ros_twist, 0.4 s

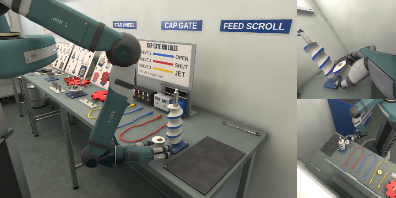R 487 66 853, 75 64 -18, 66 -74 12, 61, tips 15 9 125, 24 86 126, 7 84 125. Camera 390 -533 1268, 9 93 -36, 100 -9 1

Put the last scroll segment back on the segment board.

twist: {linear: {x: 0.001, y: -0.005, z: 0.002}, angular: {x: 0.00, y: 0.00, z: -0.01}}
gripper: {position: 0.034}
thumb: {thumb_x: 0.000, thumb_y: 0.011, thumb_z: 0.000}
index: {index_x: 0.000, index_y: -0.036, index_z: 0.000}
middle: {middle_x: 0.000, middle_y: -0.024, middle_z: 0.000}
